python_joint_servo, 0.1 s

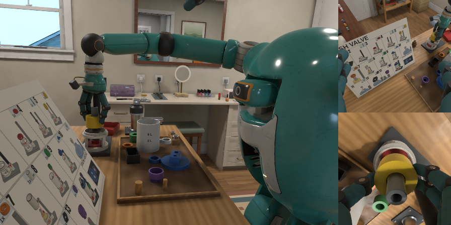R joints 100 51 -84 68 100 -85 83, 588 -211 121, 0 -1 -100, 71 -70 1, 47, tips 0 -32 145, 12 32 146, -12 32 146. L joints 56 95 5 126 -78 69 -66, 425 231 426, 70 -45 -56, -57 -82 -4, 126, tips 0 75 145, 12 -74 147, -12 -74 147. Torso joints 468. Base. Camera 495 589 333, -19 -95 -23, -98 18 5
right.servo_j([1.751, 0.889, -1.461, 1.194, 1.740, -1.481, 1.445])
right.gripper.move(0.047)
right.move_thumb(0.000, -0.032, 0.145)
right.move_index(0.012, 0.032, 0.146)
right.move_middle(-0.012, 0.032, 0.146)
left.servo_j([0.973, 1.660, 0.080, 2.202, -1.358, 1.206, -1.157])
left.gripper.move(0.126)
left.move_thumb(0.000, 0.075, 0.145)
left.move_index(0.012, -0.074, 0.147)
left.move_middle(-0.012, -0.074, 0.147)
torso.move(0.468)
base.move(0.000, 0.000, 0.000)

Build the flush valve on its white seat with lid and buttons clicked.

right.servo_j([1.731, 0.885, -1.462, 1.199, 1.728, -1.461, 1.448])
right.gripper.move(0.032)
right.move_thumb(0.000, -0.015, 0.141)
right.move_index(0.012, 0.017, 0.143)
right.move_middle(-0.012, 0.018, 0.143)
left.servo_j([0.970, 1.660, 0.082, 2.202, -1.358, 1.206, -1.158])
